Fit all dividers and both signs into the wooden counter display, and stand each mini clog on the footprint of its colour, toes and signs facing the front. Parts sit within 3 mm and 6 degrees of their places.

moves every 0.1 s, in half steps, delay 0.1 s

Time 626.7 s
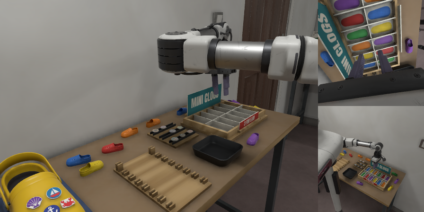C520 R559565469509599490568486428034e514514393

R447480549496500496500
R447496549494500496500
R450510547494500496500
R452518544496502498500
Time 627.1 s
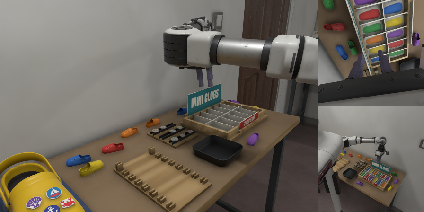C520 R547562479513598486567481428034e519514401

R460538536498502498500e520510531
R469566528498500498500
R479582519
R487580511
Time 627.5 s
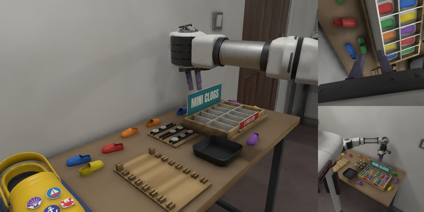C520 R540572487516597484566477428034e522519406

R494564506500500502500
R498542504
R500522502500500500500
R500510500
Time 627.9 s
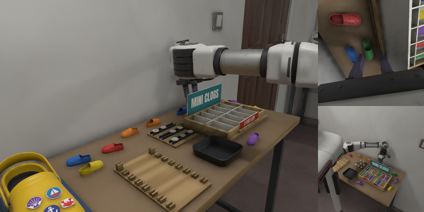C520 R539583488515597483566478428034e523525407

hold
hold
hold
R500488500
R500476500500498500500e498482498
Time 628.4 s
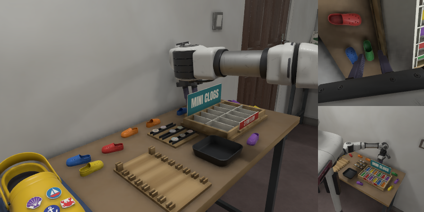C520 R539584488515597483566477428034e523525407

R500470500500484502500e494480492
R500476498502468502500e487486483
R498488498504448502500e481498479
R498496500504432504500e478500469
